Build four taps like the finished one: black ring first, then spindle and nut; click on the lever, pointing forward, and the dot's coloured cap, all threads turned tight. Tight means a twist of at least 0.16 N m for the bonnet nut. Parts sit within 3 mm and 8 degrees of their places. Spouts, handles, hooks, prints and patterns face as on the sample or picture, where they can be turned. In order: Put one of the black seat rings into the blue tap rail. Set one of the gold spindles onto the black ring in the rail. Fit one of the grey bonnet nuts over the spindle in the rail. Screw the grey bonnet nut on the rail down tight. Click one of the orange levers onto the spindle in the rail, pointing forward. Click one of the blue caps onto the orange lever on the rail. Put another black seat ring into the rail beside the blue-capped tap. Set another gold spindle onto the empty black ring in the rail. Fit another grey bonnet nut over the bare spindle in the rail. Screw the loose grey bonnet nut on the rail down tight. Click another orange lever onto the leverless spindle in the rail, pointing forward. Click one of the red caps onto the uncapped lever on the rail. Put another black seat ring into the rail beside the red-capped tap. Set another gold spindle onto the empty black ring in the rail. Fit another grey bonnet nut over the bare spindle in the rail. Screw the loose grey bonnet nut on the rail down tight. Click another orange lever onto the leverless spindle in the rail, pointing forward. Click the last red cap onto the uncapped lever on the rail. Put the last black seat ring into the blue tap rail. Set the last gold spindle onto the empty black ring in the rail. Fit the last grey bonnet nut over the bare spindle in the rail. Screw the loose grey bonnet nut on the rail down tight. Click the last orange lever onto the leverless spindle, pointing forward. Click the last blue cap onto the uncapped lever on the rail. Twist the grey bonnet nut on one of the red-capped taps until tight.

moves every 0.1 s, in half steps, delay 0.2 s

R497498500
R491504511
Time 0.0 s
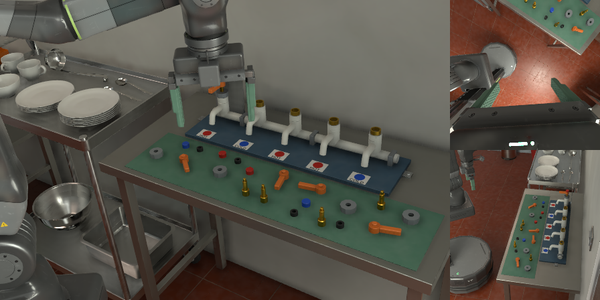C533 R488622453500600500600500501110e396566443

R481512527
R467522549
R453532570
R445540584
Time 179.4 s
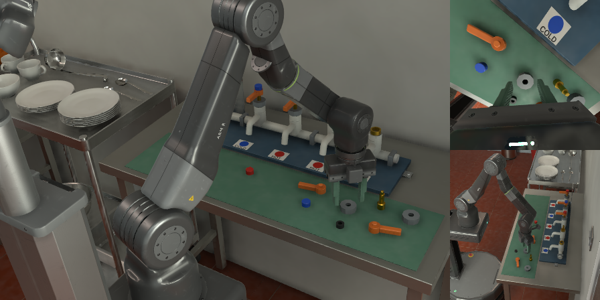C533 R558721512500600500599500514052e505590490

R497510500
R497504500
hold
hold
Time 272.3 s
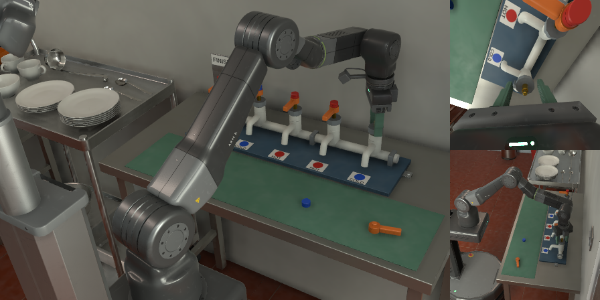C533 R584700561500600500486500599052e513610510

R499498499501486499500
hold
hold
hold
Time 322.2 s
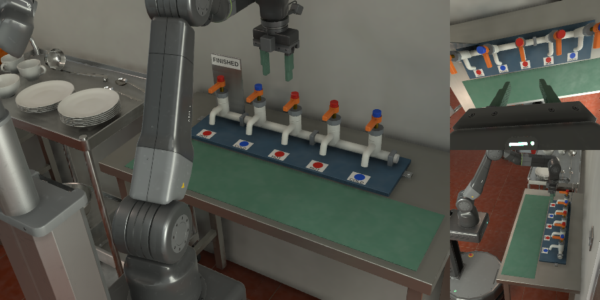C533 R520662574501600500581500441061e473580497

R492492489500494500500
hold
R499496496
hold
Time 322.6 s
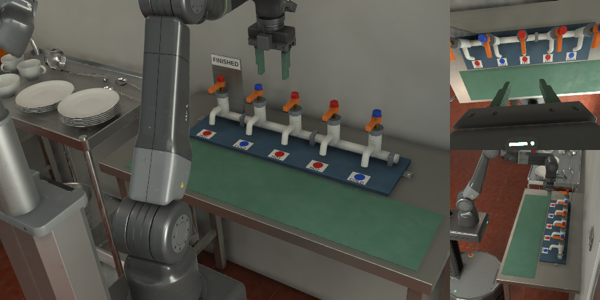C533 R518660572500600500584500445061e471579495

hold
hold
hold
hold
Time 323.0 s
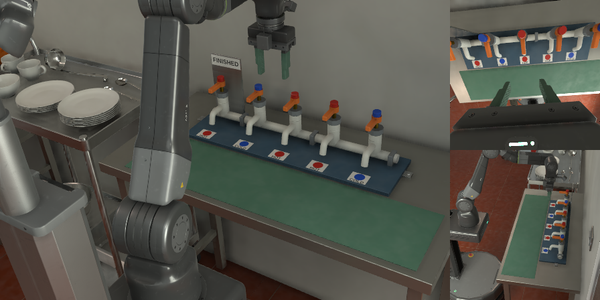C533 R519660572500600500583500445061e471579495

hold
hold
hold
hold
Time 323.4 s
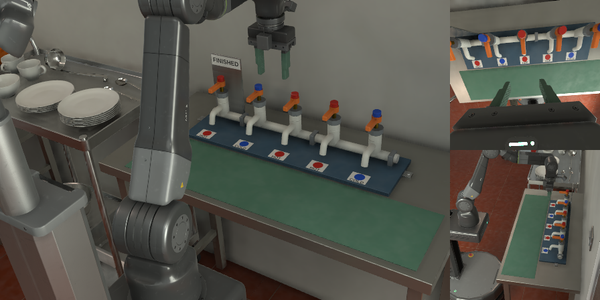C533 R519660572500600500583500445061e471579495

done
